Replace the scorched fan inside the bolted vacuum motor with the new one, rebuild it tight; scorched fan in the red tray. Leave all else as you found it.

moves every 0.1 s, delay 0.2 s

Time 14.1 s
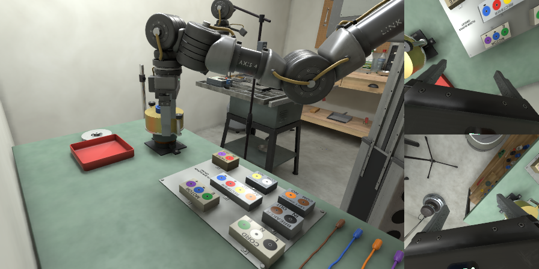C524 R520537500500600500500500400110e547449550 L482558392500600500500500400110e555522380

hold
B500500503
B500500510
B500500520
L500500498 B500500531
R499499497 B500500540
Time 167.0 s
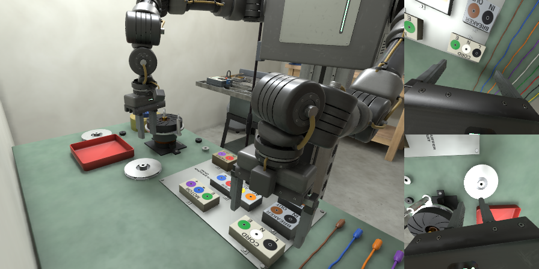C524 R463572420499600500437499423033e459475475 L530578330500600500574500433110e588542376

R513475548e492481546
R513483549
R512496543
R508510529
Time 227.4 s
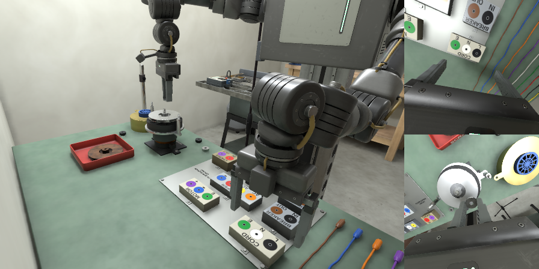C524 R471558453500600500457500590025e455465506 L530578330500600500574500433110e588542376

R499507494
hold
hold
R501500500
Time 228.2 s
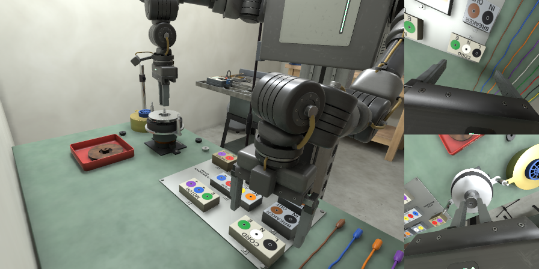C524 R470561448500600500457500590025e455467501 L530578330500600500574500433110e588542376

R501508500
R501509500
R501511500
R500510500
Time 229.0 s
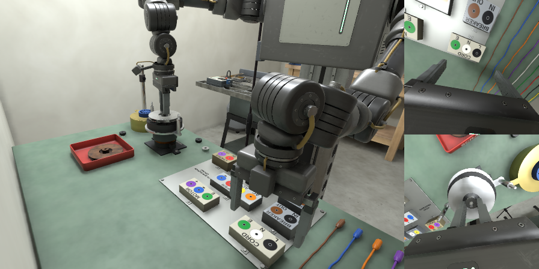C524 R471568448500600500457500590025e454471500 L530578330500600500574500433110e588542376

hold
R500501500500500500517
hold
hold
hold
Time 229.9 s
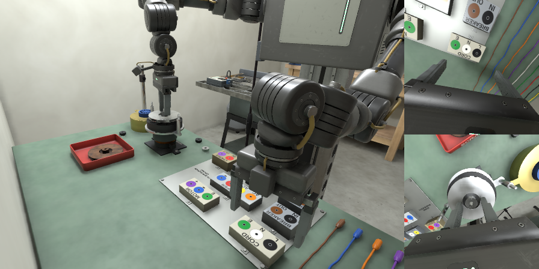C524 R471567448500600500457500590042e454471500 L530578330500600500574500433110e588542376

R516478496500493500500
R532488492500485500500
R545502489500477500500e504497466
R550518487500467500500
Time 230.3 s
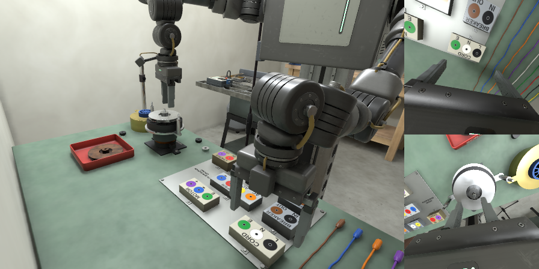C524 R478560446500600500446500584042e455467497 L529578330500600500574500433110e588542376

R548529487500459500500
R544539489501454500500
R537544491500454500500
R528548493500460499500e510538470
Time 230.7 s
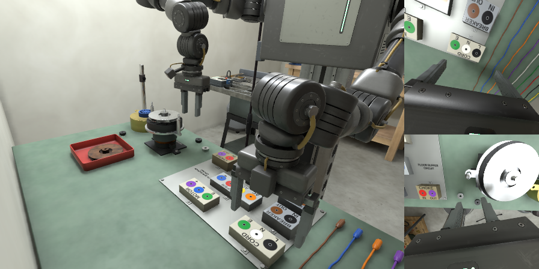C524 R498571441499600500409499542042e458474477 L530578330500600500574500433110e588542376

R519547496500469499500
R510537498500479500500
R503523499499487500500
R500510500499494500500
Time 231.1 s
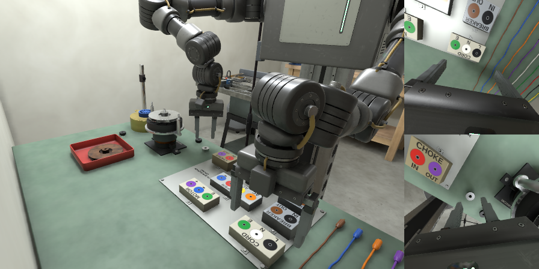C524 R507590439500600501400500496042e463490467 L530578330500600500574500433110e588542376

hold
hold
hold
R500500500
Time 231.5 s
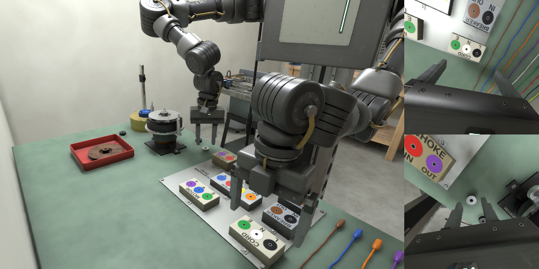C524 R507593439500600500400500490042e463492468 L530578330500600500574500433110e588541376

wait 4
R500503500
R500507500
R500511501
R500512501
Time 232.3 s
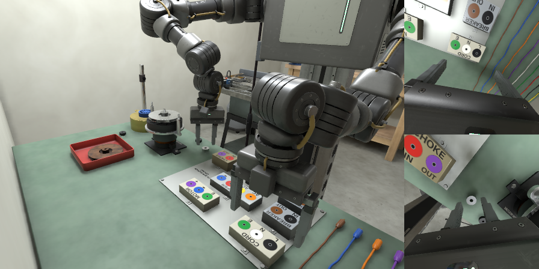C524 R507594439500600500400500490042e463493468 L530578330500600500574500433110e588541376

R500511500
R500509499
R500505500
hold
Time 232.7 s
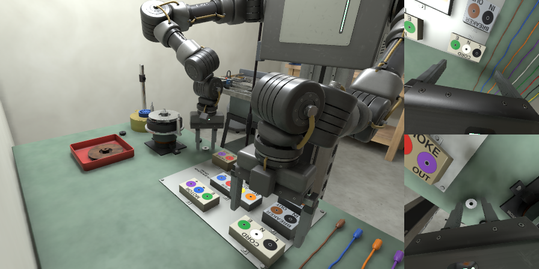C524 R507598439500600500400500491042e463497468 L530578330500600500574500433110e588541376

hold
hold
R501500500500500500460
R501500500500500500460
R500500500500500500460
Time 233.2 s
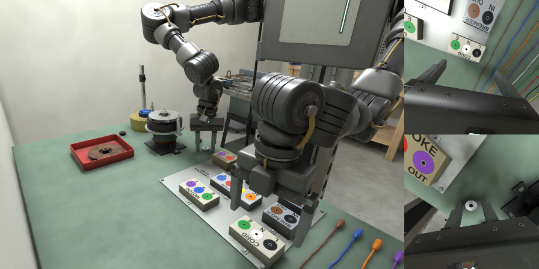C524 R507599439500600500400500490042e463497468 L530578330500600500574500433110e588541376

R500500500500500500465
hold
hold
R500497500
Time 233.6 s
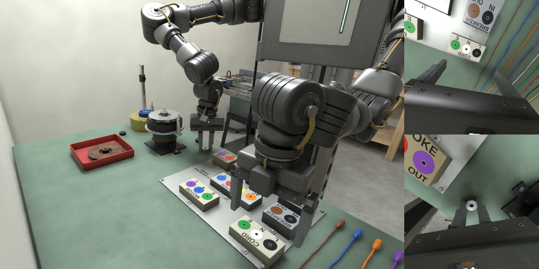C524 R507599439500600500400500490023e464497468 L530578330500600500574500433110e588541376

R500493500
R499483500500499500500
R499471500500497500500
R493459501500492500500
R485451504500485500500e491455513
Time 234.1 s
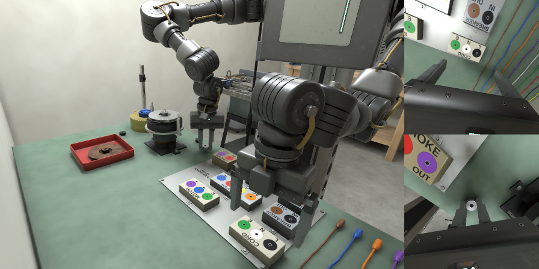C524 R507594439500600500401500489023e462492468 L529578330500600500574500433110e588541376

R475450507501476500500
R467452509501466500500
R460458510500459500500
R454465511500456500500
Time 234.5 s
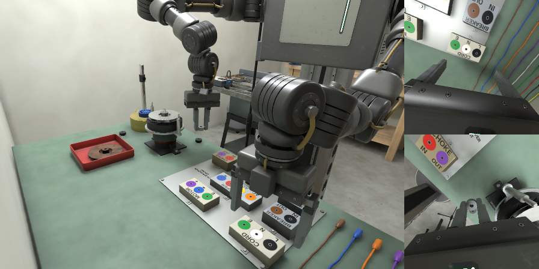C524 R499574441500600500407500462023e458473478 L530578330500600500574500433110e588542376

R451472512500457500500e496477543
R452482512501463500500
R461493510500472501500
R476503506500482501500
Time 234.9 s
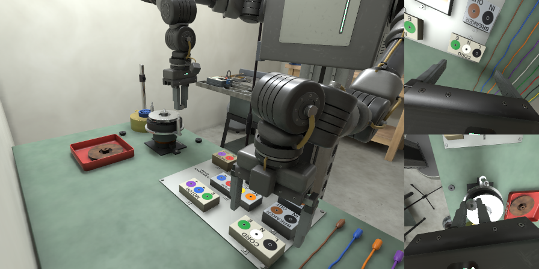C524 R479560446501600500446500416023e455464497 L529578330500600500574500433110e588542376

R488507502500490501500
hold
hold
hold
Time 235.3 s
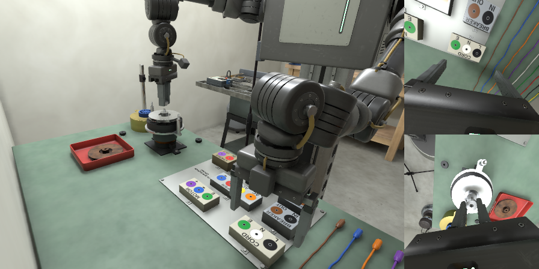C524 R470561448500600500467500406023e455465500 L529578330500600500574500433110e588542376

hold
hold
R500505500
R500509500
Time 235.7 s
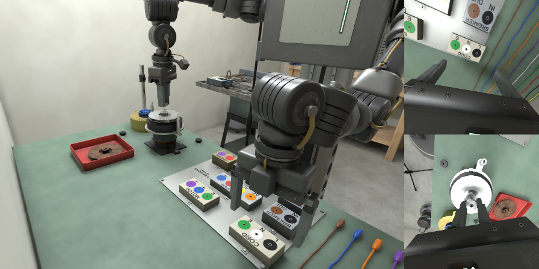C524 R470561448500600500467500406023e455465500 L530578330500600500574500433110e588542376

R500510500
R500509500
R501506500
hold
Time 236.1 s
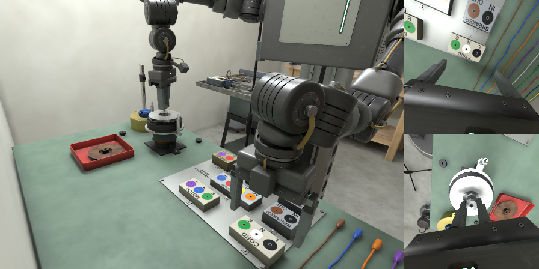C524 R470565448500600500467500406023e455467499 L530578330500600500574500433110e588542376

hold
R500501500500517500500
R500501500500536500500
R500501500500549500500e499502502
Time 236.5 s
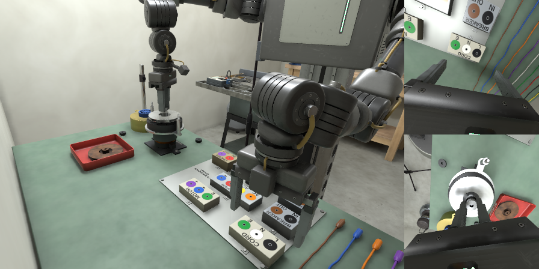C524 R470565448500600500459500409023e455468499 L530578330500600500574500433110e588542376

R500501500500554500500
R500501500500557500500
R500501500499557500500e500504502
R500501500499558500500
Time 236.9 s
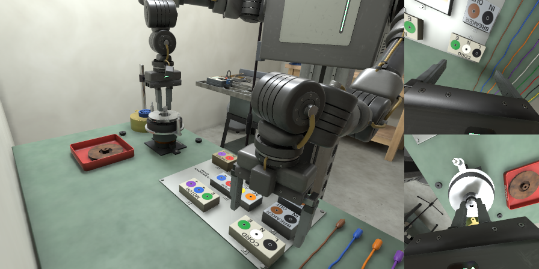C524 R470565448500600500408500462023e454469500 L530578330500600500574500433110e588541376

R500501500500558500500
R500501500500558500500
R500501500499558500500e500504502
R500501500499558500500
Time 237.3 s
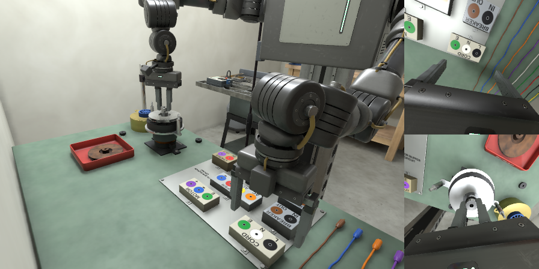C524 R470565448500600500410500544023e454471500 L530578330500600500574500433110e588542376

R499501500500558500500
R499501500500558500500e499503502
R499501500499558500500
R499501500500557500500
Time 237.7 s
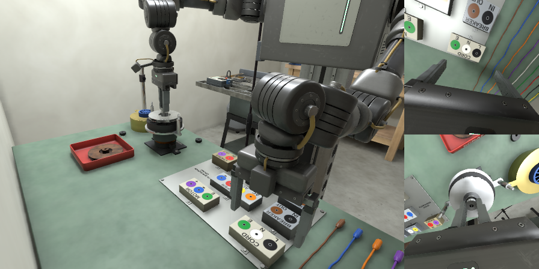C524 R470566448500600500473500596023e454472501 L530578330500600500574500433110e588542376

R499501500500557500500e500502500
R499501500499558500500
R499501500500559500500e500495499
R499501500500558500500
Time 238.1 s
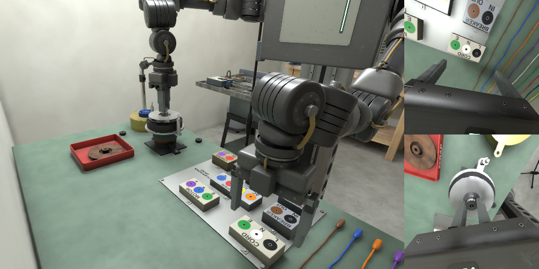C524 R470566448500600500552500585023e454474501 L530578330500600500574500433110e588541376

R499501500500558500500e500499500
R499501500500557500500
R500501500500557500500
R500501500499558500500e500502502
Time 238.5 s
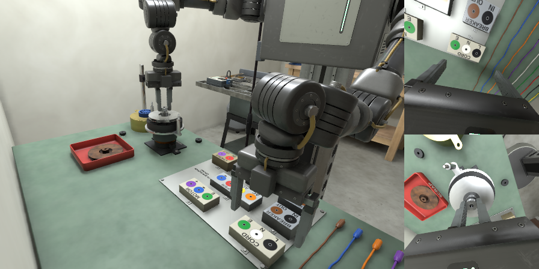C524 R470566448500600500598500517023e454473501 L530578330500600500574500433110e588542376

R500501500500557500500
R500501501500552500500
R500501500500543500500
R500501500500525500500
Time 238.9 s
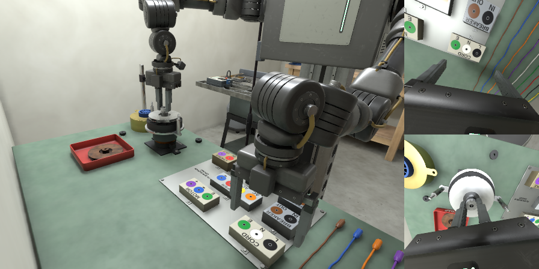C524 R470566448500600500580500440023e454474501 L530578330500600500574500433110e588541376

R500501500500510500500
hold
hold
R500501500500499500511
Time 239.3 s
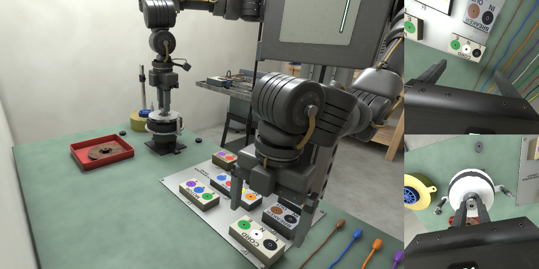C524 R470566448500600500564500423023e454475501 L530578330500600500574500433110e588541376

hold
hold
hold
R500499500500497500500
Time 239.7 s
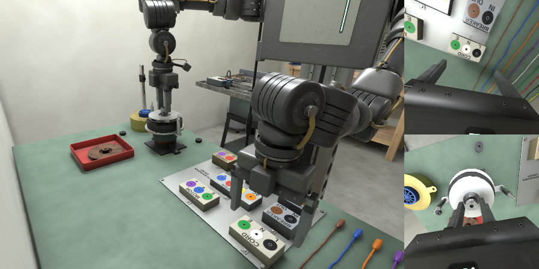C524 R470566448500600500565500424034e454475501 L530578330500600500574500433110e588541376

R501499500500482500500
R501499500500464500500e500495499
R500500500500451500500
R500500500500443500500
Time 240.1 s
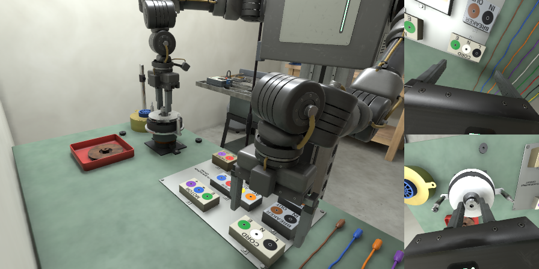C524 R470566448500600500582500443034e454474501 L530578330500600500574500433110e588541376

R500500501500441500500e500495500
R500500501500440500500
R500499500500439500500
R500499500500439500500
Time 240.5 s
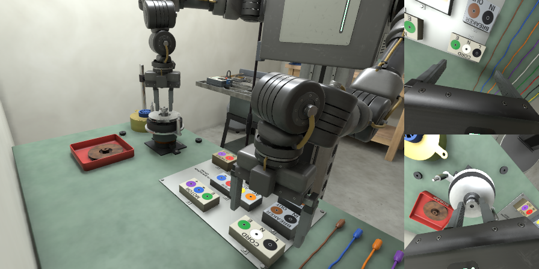C524 R470566448500600500597500524034e454473501 L529578330500600500574500433110e588541376

R500500500500440500500e501495497
R500500500500440500500
R501499500500440500500
R501499500500440500500
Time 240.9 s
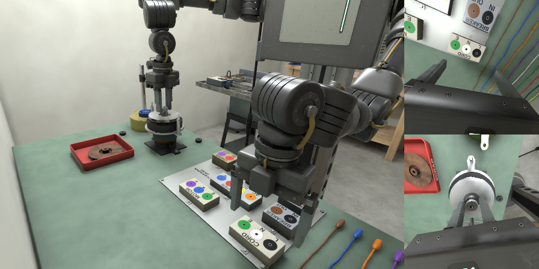C524 R470566448500600500543500590034e454471500 L530578330500600500574500433110e588541376

R500500500500440500500e500494499
R500500499499440500500
R500500500500440500500
R500499500500440501500e501495497
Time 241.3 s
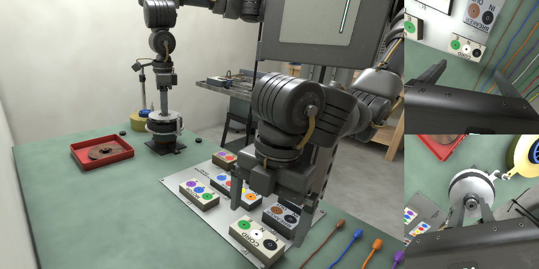C524 R470566448500600500458500591034e454469500 L530578330500600500574500433110e588542376

R500499500500439501500
R500500500500440500500
R500500500500441500500e500495500
R500500500500440500500
